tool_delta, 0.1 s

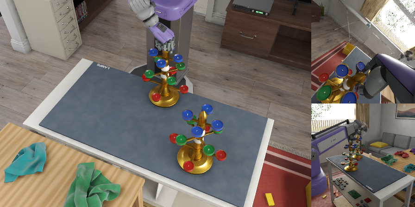R 45 851 1040, 0 100 0, 90 0 -44, 18, tips 15 22 122, 15 73 123, 7 36 86, -8 31 78, -18 32 70. Base. Camera 1163, 0 76 65, 100 0 0

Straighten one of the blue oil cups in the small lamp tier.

R485501478500495501511t500491500i500509500m500500501r500500499l500501500 B500500500
